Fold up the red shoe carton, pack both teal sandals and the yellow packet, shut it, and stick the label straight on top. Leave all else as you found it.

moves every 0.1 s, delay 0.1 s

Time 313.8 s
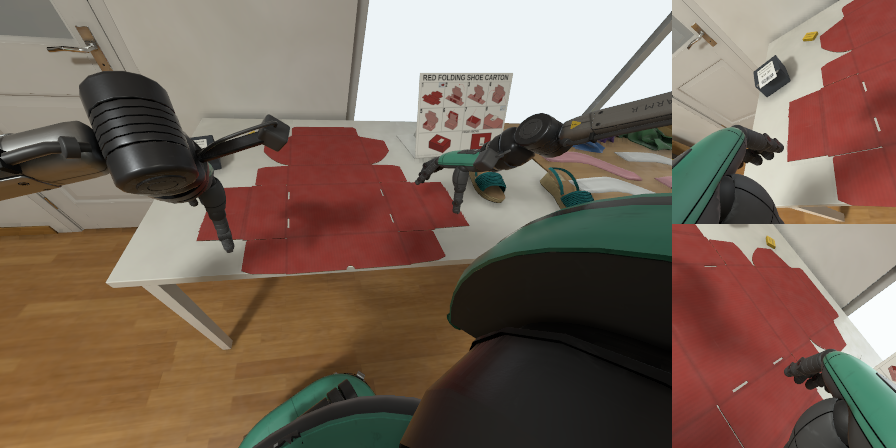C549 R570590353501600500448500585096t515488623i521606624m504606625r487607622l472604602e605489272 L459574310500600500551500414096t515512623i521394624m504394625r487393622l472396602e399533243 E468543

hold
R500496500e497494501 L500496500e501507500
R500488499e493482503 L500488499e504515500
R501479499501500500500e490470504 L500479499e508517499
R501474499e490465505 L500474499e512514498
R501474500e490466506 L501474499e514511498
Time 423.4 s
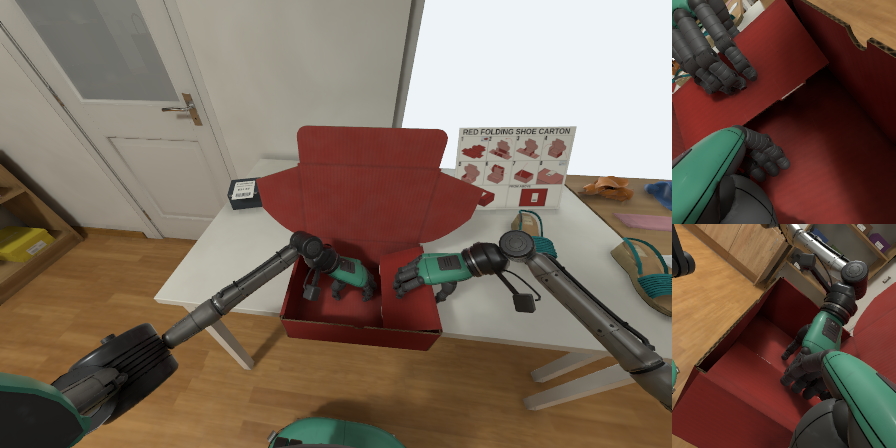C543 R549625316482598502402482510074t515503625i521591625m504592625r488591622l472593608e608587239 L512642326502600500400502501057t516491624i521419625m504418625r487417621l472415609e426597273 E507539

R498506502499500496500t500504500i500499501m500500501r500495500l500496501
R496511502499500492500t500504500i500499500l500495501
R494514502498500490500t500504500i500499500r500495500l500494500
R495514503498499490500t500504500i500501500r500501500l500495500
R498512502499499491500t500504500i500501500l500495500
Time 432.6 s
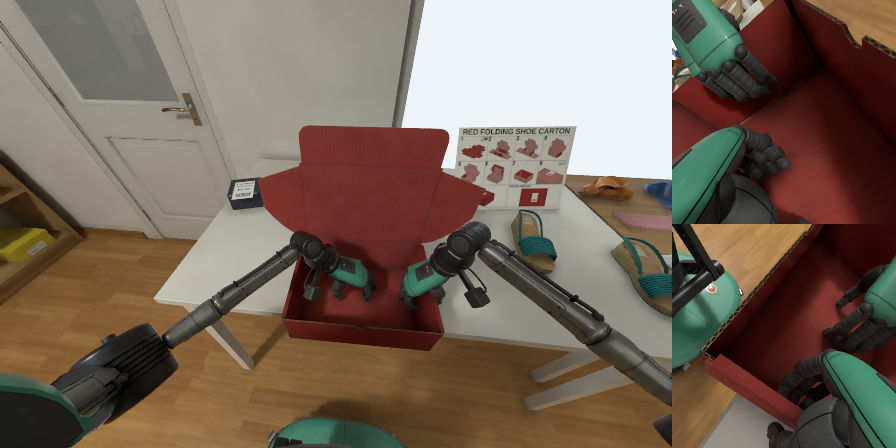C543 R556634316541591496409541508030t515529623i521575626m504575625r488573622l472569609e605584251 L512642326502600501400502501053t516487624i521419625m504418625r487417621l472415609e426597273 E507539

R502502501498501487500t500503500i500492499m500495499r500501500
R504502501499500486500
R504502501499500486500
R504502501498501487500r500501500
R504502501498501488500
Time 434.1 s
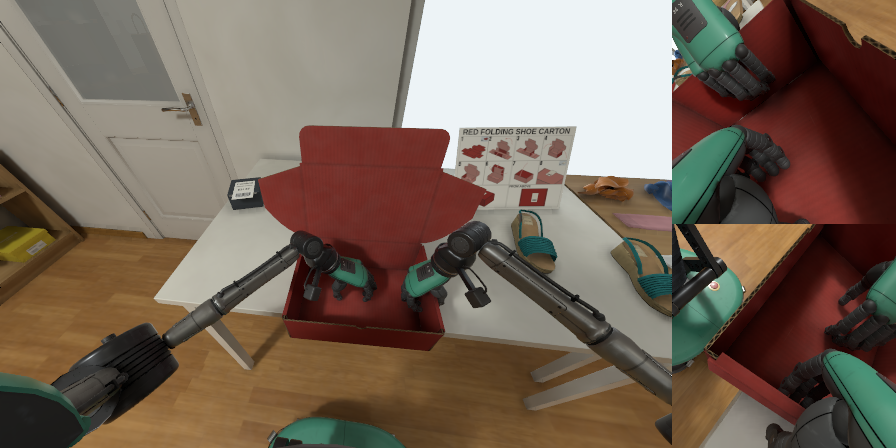C543 R557634315535594496407535508022t516533623i521568625m504571625r488575622l472569609e606584249 L512642326502600501400501501053t517487624i521419625m504418625r487417621l472415609e426597273 E507539

R501503502501501511500m500499500
Rt500501500i500499500r500499500l500498500
Rt500502500i500498500m500498500r500499500
Rt500503499i500497500r500499500
Rt499498502i500498501m500497501r500495500l500496500
R500501502500500502500t499494502i500502501m500496501l500495500
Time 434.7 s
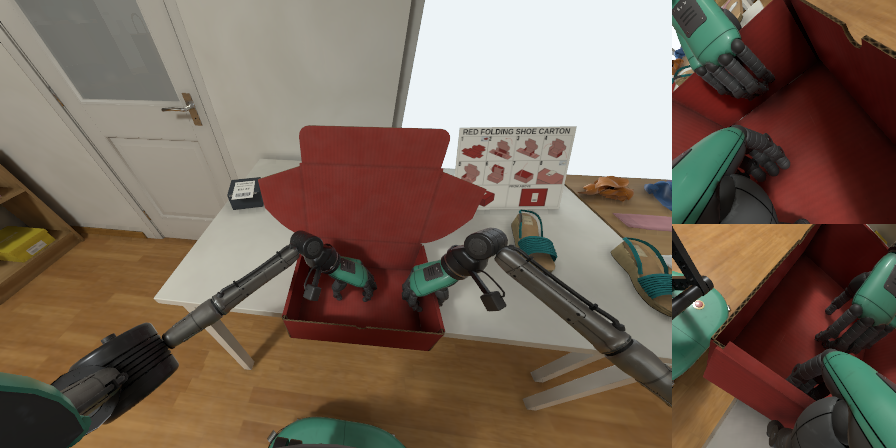C543 R557635315526597497404526510017t516535623i521565625m504569625r488574622l472567609e607584246 L512642326501600500400501501053t517487624i521419625m504418625r487417621l472415609e426597273 E507539

R500501502500500505500m500496500r500495500l501495500
R500502501500500508500m500495500r500495500l501495500
R500502501501500509500t500498500m500495500r500495500l500495500
R500503501501500509500m500495500r500495500l500495500
R501502502501500507500m500495500r500495500l500495500
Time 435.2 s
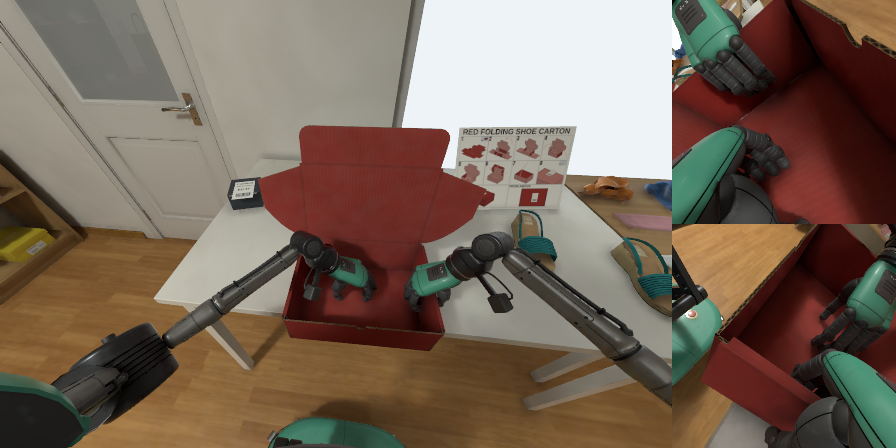C543 R556635315515599499402515510021t515529625i521567626m504562626r488565622l472559609e608585243 L512642326501600500400501501053t517487624i521419625m504418625r487417621l472415609e426597273 E507539

Rt501511497i500493498m500498499r500494500l500502500
R501501502t502521494i499488497m500496498
R500501502t502522492i499488496m500496497 L500501502500500500500
Ri499492497m500495497r500496498l500499500
Ri500493498m500494498r500495498
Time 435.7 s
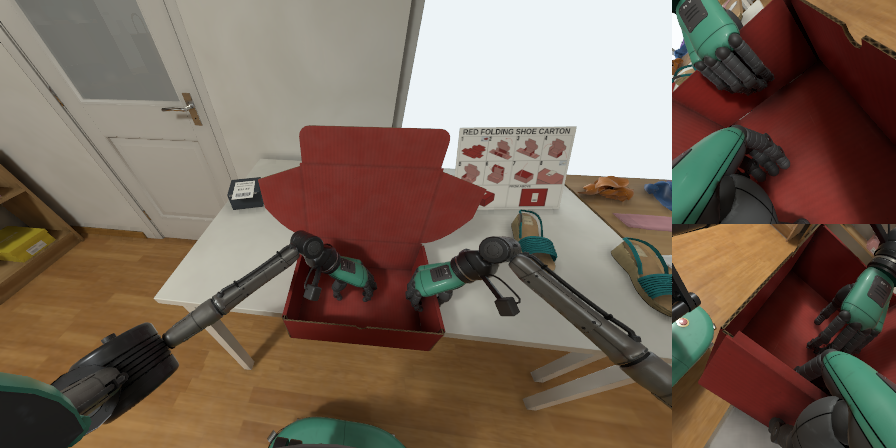C543 R556636315510599499401510510006t516539622i521560624m504560625r488560622l472560609e609585241 L512642326500600501400500501054t516487625i521418625m504418625r487417621l472415609e426596273 E507539

hold
Rr500497499 L499501499
R500500500t501514495m500495498
R501500499500500502500t501511497i500496499m500496499 L498506499499500499500
R501500499501500503500t501509497i500497499 L497512498
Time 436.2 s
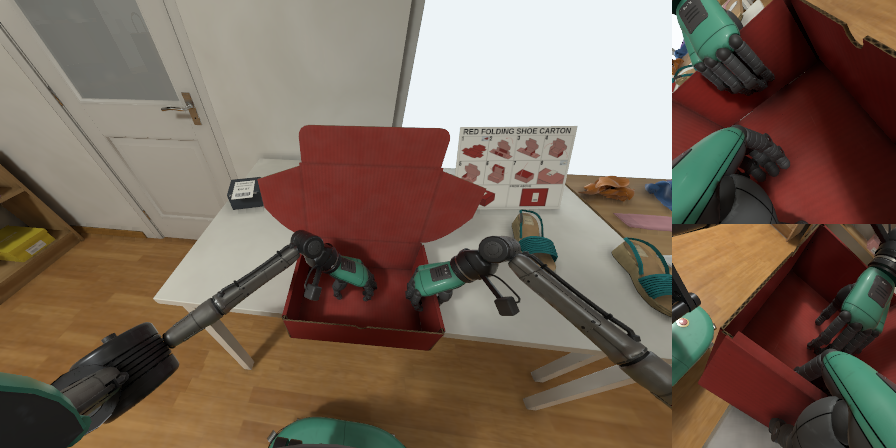C543 R556636315510599499401510509006t515538622i521559624m504560625r487560622l472559609e609585241 L512642326501600501400501501054t515488625i521419625m504418625r487417621l472415609e426597272 E507539

R502501499501500504500t501508497 L496514497499500499500t499501500i500499500m500499500
R502502499500500504500t501507498m500496498
R501502500500500505500t501508498m500495498l500498499
R501503500500500505500t501507498r501497499
R502507500500501504500r501498499
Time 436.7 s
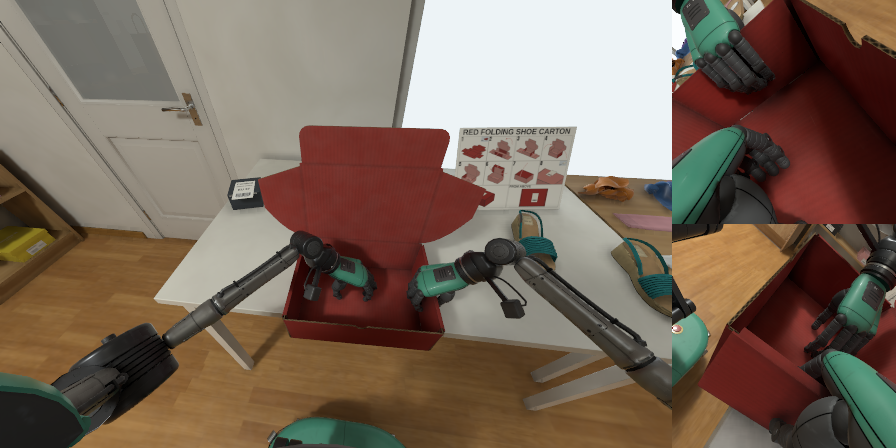C543 R556636315502600500400502509007t515538623i521560624m504560625r487560622l472559609e609585240 L512642326502600501400502501055t515487624i521418625m504418625r487417621l472415609e426597273 E507539

R502512500m500496499l501499500 Lt500502501
R502516500i500497500 Lt500503501
R502517500m501497499r500499500 Lt501503501
R502519500
R502522500 Lt502504501
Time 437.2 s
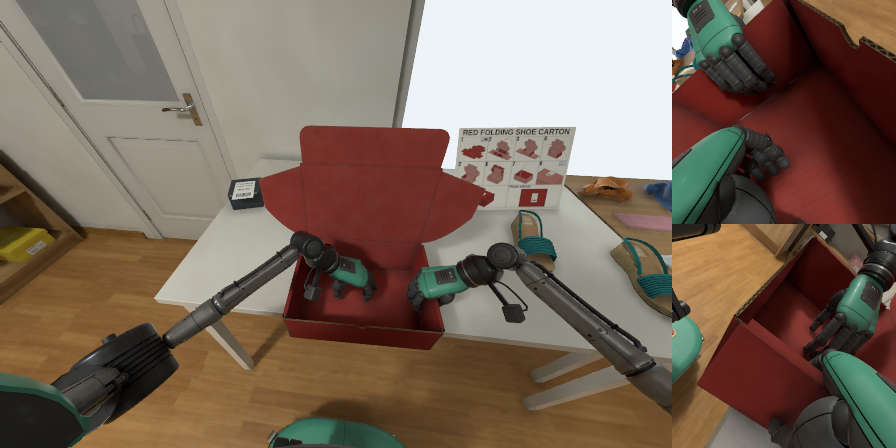C543 R556638316500600503400499509007t515537623i521559625m504559625r488559621l472559609e609586240 L512643327502600501400502501054t514487624i521418625m504417625r487417621l472415609e427597273 E507539

R503522499m500498499 Lt502505501
Lt503505501
R503522499496500500500
Lt504506501
hold
R504522498t501512496i500496498m500497499r500499500 Lt505507500
R504522498496500498500t501516494i499494497m500496498r500498499
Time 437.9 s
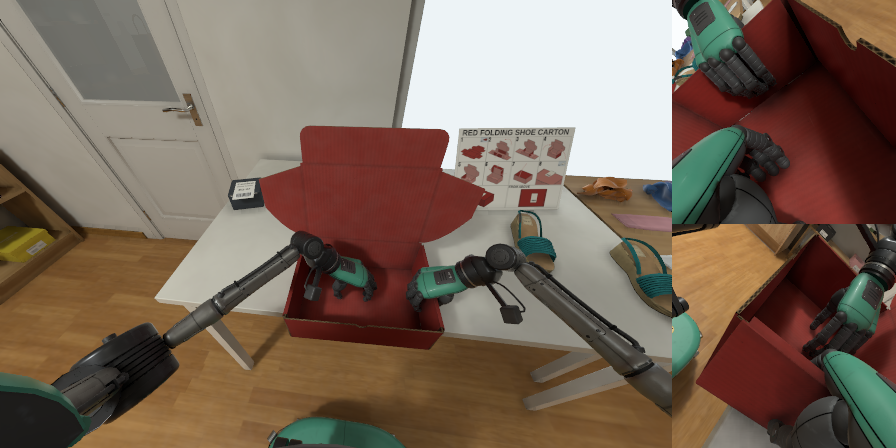C543 R556638317500600504400500509007t516536623i521558625m504558625r488559621l472558609e609586240 L512642327502600501400502501054t513487624i521418625m504417625r487417621l472415609e427597274 E507539

R505523498495500497500t501517494i499494498
R506523498495500496500 Lt506507501
R507523498495501496500 Lt506507501
R507524498495500495500 Lt506508501
R507524498495500495500r500498499 Lt507508501
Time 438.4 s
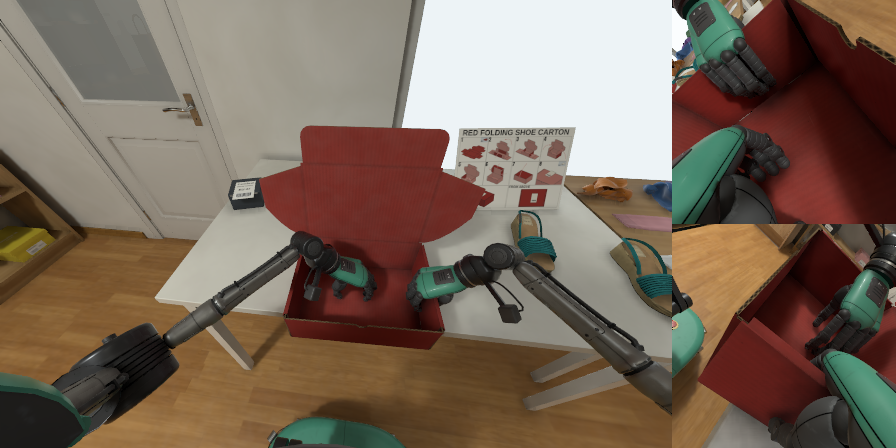C543 R557638317504600503401504510006t516539623i520559625m504560625r488560621l472559609e609586241 L513643327502600501400502501055t514487624i521418625m504417625r487417621l472415609e427597274 E507539

Lt507509501m499501500
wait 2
R506524499t501512496i500493498m500495499r500499500 Lt507510501
R504524499t501509497i500495498 Lm501500500
R502523499t500506498i500496499m500496500 Lt508510501
R501523499495500499500t500505498i500497499 Lt508510500
